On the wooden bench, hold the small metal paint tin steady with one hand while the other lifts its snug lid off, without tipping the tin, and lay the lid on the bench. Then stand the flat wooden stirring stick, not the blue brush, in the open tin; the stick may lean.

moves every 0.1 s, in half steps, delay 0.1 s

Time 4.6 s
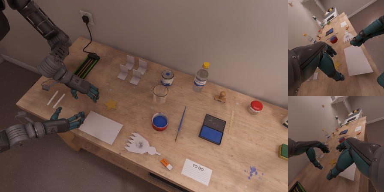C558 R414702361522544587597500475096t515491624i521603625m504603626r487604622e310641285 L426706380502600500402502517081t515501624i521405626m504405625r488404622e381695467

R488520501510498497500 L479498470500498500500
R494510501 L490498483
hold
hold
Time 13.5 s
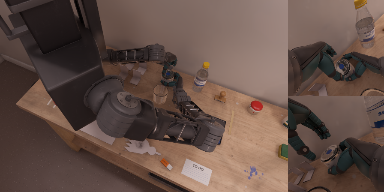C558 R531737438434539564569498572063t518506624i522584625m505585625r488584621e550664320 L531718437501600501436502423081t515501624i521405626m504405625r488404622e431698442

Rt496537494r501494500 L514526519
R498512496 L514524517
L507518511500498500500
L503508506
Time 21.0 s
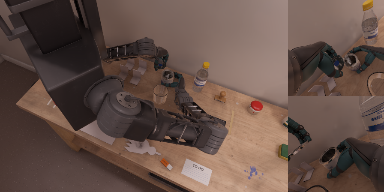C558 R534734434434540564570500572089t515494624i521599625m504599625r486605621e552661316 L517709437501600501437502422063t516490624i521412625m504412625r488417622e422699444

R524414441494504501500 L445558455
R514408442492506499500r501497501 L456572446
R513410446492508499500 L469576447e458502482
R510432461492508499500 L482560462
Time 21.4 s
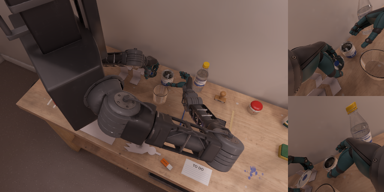C558 R540718422436542564572502570088t515495624i521599625m504599625r487600622e555649299 L505720429501600501437502422063t516490624i521412625m504412625r488417622e408701441

R506456477 L490536481
R503470488496502500500e472526459 L495524490
R507468487496504498500e465534455 L497522490
R506474479494504499500e468528457 L497522488
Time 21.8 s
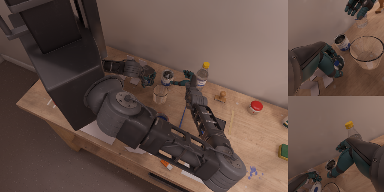C558 R542706416439546565574504567088t515495624i521599625m504599625r487599622e550649286 L502729423501600502437502422063t516490624i521412625m504412625r488417622e404701439

R510470481496506498500e481506468 L497522490
R522454474490510499500 L499530494
R532436463481516496500 L498538496
R546432455477520494500 L498538496
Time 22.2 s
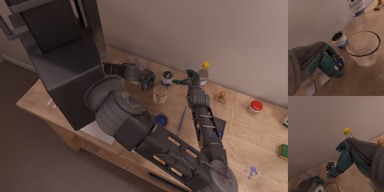C558 R545700412443550565577507563088t515495624i521599625m504599625r487599622e545652278 L502734421501600501437502422063t516490624i521412625m504412625r488417622e403701438

R554440460475522494500 L500526500
R561456468473522495500 L502514502
R562472474473522495500
R564488478473522495500
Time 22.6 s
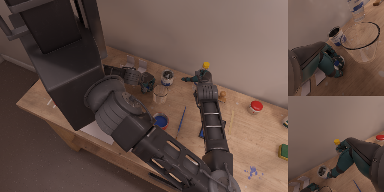C558 R558688402456565562587514547088t515495624i521599625m504599625r487599622e543644271 L502740421501600501437502422063t516490624i521412625m504412625r488417622e402701438

R566498481471524495500
R569510483471524495500
R569518485471524493500
R569530483471524493500
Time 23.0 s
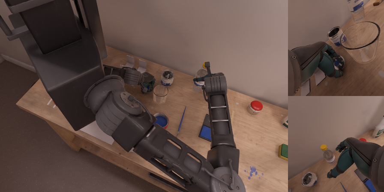C558 R570688399467576556593518531088t515495624i521599625m504599625r487599622e545644274 L502740421501600501437502422063t516490624i521412625m504412625r488417622e402701438

R569536485473524493500e518508536
R569544483473524493500
R571550483471524493500
R568560481469524493500
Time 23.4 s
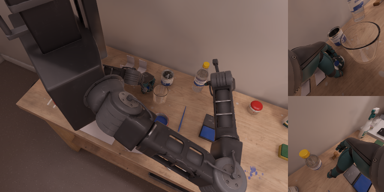C558 R584695395479587544598518511088t515495624i521599625m504599625r487599622e549646281 L502740421501600501437502422063t516490624i521412625m504412625r488417622e402701438

R568564479471524493500
R568568477471524493500e515516553
R568572475471524493500e513516555
R566576473471524493500
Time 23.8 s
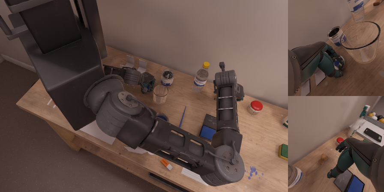C558 R599708390489595528599514491088t515495624i521599625m504599625r487599622e552650291 L502740421501600501437502422063t516490624i521412625m504412625r488417622e402701438

R562580472471524493500
R557580470473522493500
R553576469475520492500
R542562474481516494500 Lt500466492i499521498m501514498
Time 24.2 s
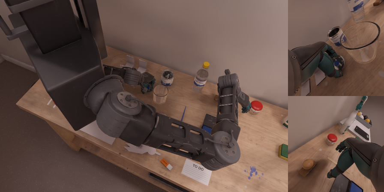C558 R612724384496599510596506473088t515495624i521599625m504599625r487599622e553655303 L502740421501600502437502422063t516490624i521412625m504412625r488417622e402701438

R528544483485512495500
R513522491
R506508497
hold
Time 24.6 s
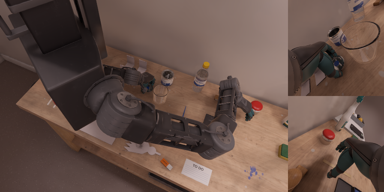C558 R619734379500600500593500464088t515495624i521599625m504599625r487599622e553658312 L502740421501600502437502422063t514490624i521412625m504412625r488417622e402701438

hold
hold
Lt503465493i498520499
hold
hold
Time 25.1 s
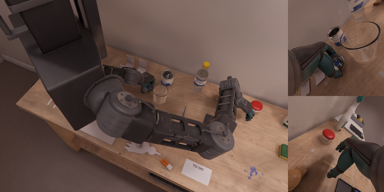C558 R619734379500600500593500464088t515495624i521599625m504599625r487599622e553658312 L502740421501600501437502422063t514490624i521412625m504412625r488417622e402701438

hold
Rm500499500
Rt500499500i499501500m500488499r500495500
Rt500496500i497504500m500467489r500474496
Rt500494499i495506498m501452467r501450476
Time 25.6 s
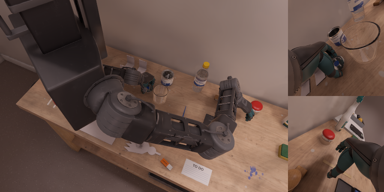C558 R619734379500600500593500464087t515495624i521599625m504595625r488597622e553658312 L502740421501600501437502422063t515490624i521412626m504412625r488417622e402701438

Rt500494499m502461454r502451453
Ri497503499m502482465r503473452
Rm501496484
Rm500499495
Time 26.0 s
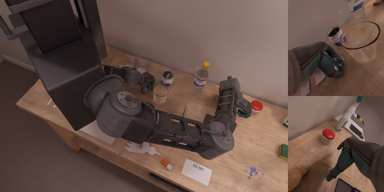C558 R619734379500600500593500464072t515488623i515606623m506544578r490540572e553658312 L502740421501600501437502422063t515490624i521412626m504412625r488417622e402701438

Rr500500497
Rt500514502i500491502 L500502500
Rt500517501i500488502 L500506500t504465492
Rt500514498i500487501 L500510500
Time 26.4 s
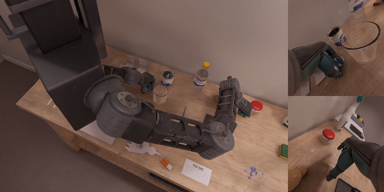C558 R619734379500600500593500464067t515491624i515603625m506543575r490540566e553658312 L502740421501600501437502422063t515490624i521412626m504412625r488417622e402701438

Rt500509492i500489493 L500512500
Rt501511484i500490488 L500512500
Rt501509485i501489483 L500512500
Rt500511490i501490489 L500500500
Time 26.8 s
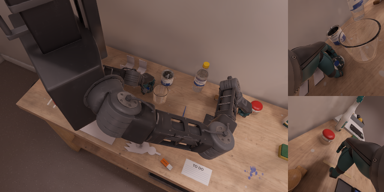C558 R619734379500600500593500464038t516511616i515584619m506543575r490540566e553658312 L502742421501600501437502422063t516490624i521412626m504412625r488417622e401701438

Rt501511497i502490495
Rt500507499i501490499
Rt500502500i500495500 Lt501466493i499521498
Ri500496500
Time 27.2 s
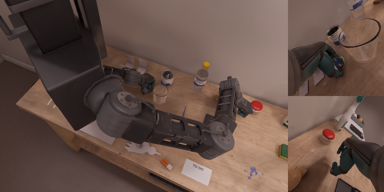C558 R619734379500600500593500464018t517523607i517571608m506543575r490540566e553658312 L502742421501600501437501422063t517490624i521412626m504412625r488417622e401701438

hold
Rt500503500
Rt500501499
Rt501504498i501495498m500500498r500500499 Lt500480498i500512500m501508500
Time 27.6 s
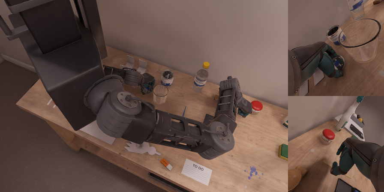C558 R619734379500600500593500464016t516524607i517567608m506543575r490540566e553658312 L502742421501600501437502422063t517490624i521412625m504412625r488417622e401701438

Rt500501499i500498499m500501500r500501500 Lt500498500i500501500m500501500
Rt501505499i501495498m500500498r500500498 Lt500502500i500498500m500498500r500498500
Rt501501501i500502501m500500501r500500501 Lt500503500i499496500m500496500r500495500
Rt500500501m500500501 Lt500512499i500491500m500491500r500489500
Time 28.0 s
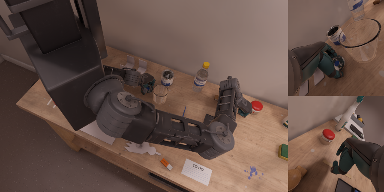C558 R619734379500600500593500464011t517527605i518564607m506543573r490541565e553658312 L502742421501600501437502422066t516492624i521411625m504411626r488417622e401701438

Rr500500501 Lt499512500i500491500
Lt499508500i500498500m500499500
Lt499499501i500505500m500503500
hold
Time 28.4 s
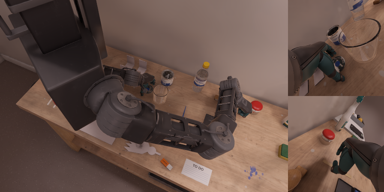C558 R619734379500600500593500464012t517527606i518566608m506543574r490540566e553658312 L502742421501600501437502422087t516504624i521402626m504403626r488407622e401701438

Lt500497500m500502500
Lt500498500
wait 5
L500496500
L500490500
R498502502 L500476500
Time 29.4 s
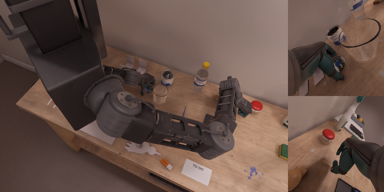C558 R619734379500600500593500464012t517527606i518566608m506543574r490540566e553658312 L502742421501600501437502422078t515500625i521407626m504407626r488406622e401701438

R494504505500502500500 L500456496
R491508507500504500500 L497440488498498502500
R489510507 L490436477
R491508507500502500500 L482438464500496500500
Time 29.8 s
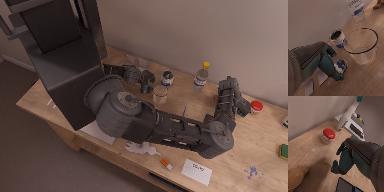C558 R618735380500600500593500463012t517527606i518566608m506543574r490540566e553659312 L502734420501600501437501422078t515500625i521407626m504407626r488406622e403702437

L475440452500494500500e512506477
L473440448500494500500
L475440452500496500500
L478446458500496502500
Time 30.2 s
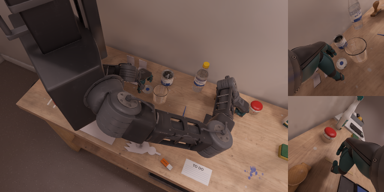C558 R617736381500600500593500462012t517527606i518566608m506543574r490540566e552659313 L497721412501600501440501420078t515500625i521407626m504407626r488406622e405703432

L485458469
L492472483
L497486492500500500500
hold
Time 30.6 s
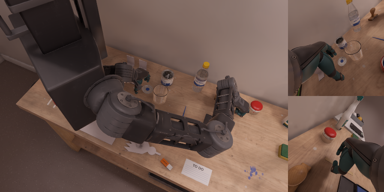C558 R617736381500600500593500462012t517527606i518566608m506543574r490540566e552659313 L494712405500600501441501419078t515500625i521407626m504407626r488406622e408703427

hold
hold
R500510500
R500522498502502500500
R500536500
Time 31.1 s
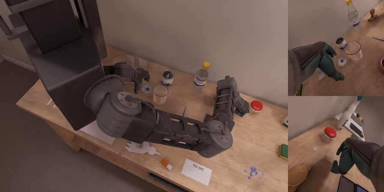C558 R617736381500600500593500462012t517527606i518566608m506543574r490540566e552659314 L494712405500600501442501419078t515500625i521407626m504407626r488406622e408703427

R500538500
R500532502
R500522498
R500512498e501498506
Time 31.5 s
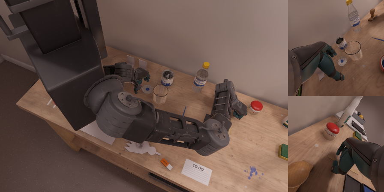C558 R617743381500600501592500461012t517527606i518566608m506543574r490540566e551662316 L494712405500600501442501419078t515500625i521407626m504407626r488406622e408703427

Re504494504
hold
hold
R500500500
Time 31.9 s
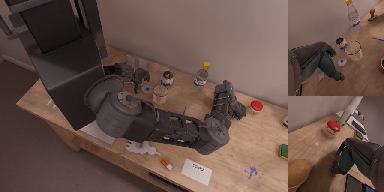C558 R617745381500600500592500461012t517527606i518566608m506543574r490540566e551662317 L494712405500600501442501419078t515500625i521407626m504407626r488406622e408703427

R500504502
R500506502498500500500
R500510500
R500510500
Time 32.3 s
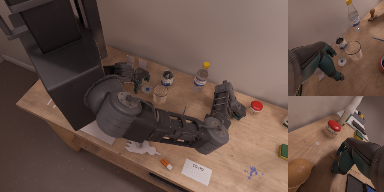C558 R617746381500600500592500461012t517527606i518566608m506543574r490540566e551662317 L494712405500600501442501419078t515500625i521407626m504407626r488406622e408703427

R500512500
R500500500
Ri499501501
hold
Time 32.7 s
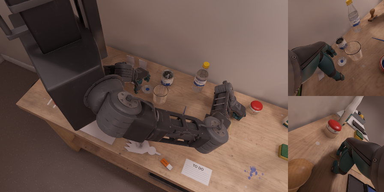C558 R617746381500600500592500461012t517527606i518566608m506543574r490540566e551662318 L494712405500600501442501419078t515500625i521407626m504407626r488406622e408703427

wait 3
R498500500t501505500i501496500
Ri501495500
hold
Rt500502500i500495500
Ri500495500
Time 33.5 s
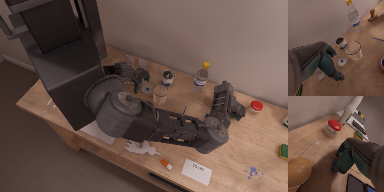C558 R617746381500600500592500461006t518532606i518562608m506543574r490540566e551662318 L494712405500600501442501419078t515500625i521407626m504407626r488406622e408703427

Rt500502500i500495500
Rt500503500i501495500
Rt500503500i501495500
Rt500500499i500499499
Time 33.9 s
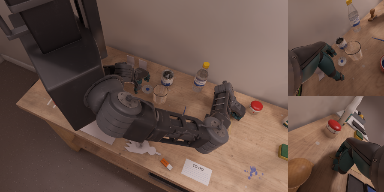C558 R617746381500600500592500461001t518534607i519557608m506543574r490540566e551662318 L494712405500600501442501419078t515500625i521407626m504407626r488406622e408703427

Rt500503497i500497497m500500498r500500498
Rm500500497r500500497
R500502500t501504498i501496498m500500497r500500497
Rm500500497r500500497
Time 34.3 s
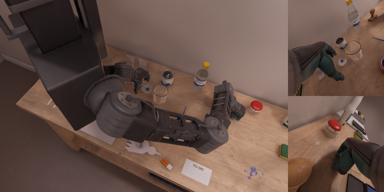C558 R617746381500600500592500461001t517534606i518557608m506543572r490540564e551662318 L494712405500600501442501419078t515500625i521407626m504407626r488406622e408703427

Rm500500497r500500497
Rm500500497r500500497
R500504500
Rm500500497r500501498
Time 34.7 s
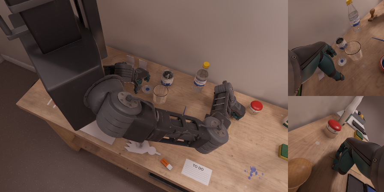C558 R617746381500600500592500461001t518534606i519557608m506544568r490540560e551662318 L494712405500600501442501419078t515500625i521407626m504407626r488406622e408703427

hold
hold
R500500500t500504498i501495498m500501498r500501499
R498496500r500501498
R500486500m500501498
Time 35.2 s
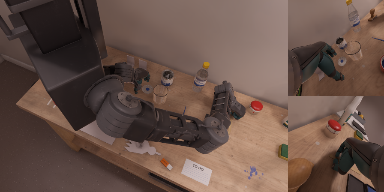C558 R617746381500600500592500461001t518534606i519557608m506544565r490542558e551662318 L494712405500600501442501419078t515500625i521407626m504407626r488406622e408703427

R500474500r500501499
R496460496502498500500
R483450496504496502500
R461444490508490503500
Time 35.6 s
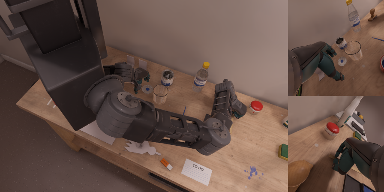C558 R616741381500600500592500462002t518534606i519556608m506545563r490543556e552660315 L494712405500600501442501419078t515500625i521407626m504407626r488406622e408703427

R440444486515484505500
R422448482519478508500
R412450485523474510500
R409450493525472510500
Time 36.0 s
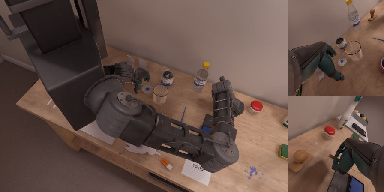C558 R606730379497600509596505471002t518534606i519556608m506545563r490543556e552655299 L494712405500600501442501419078t515500625i521407626m504407626r488406622e408703427

R409452497525472510500
R412456505525472510500
R415458510525474510500
R417460518525474510500
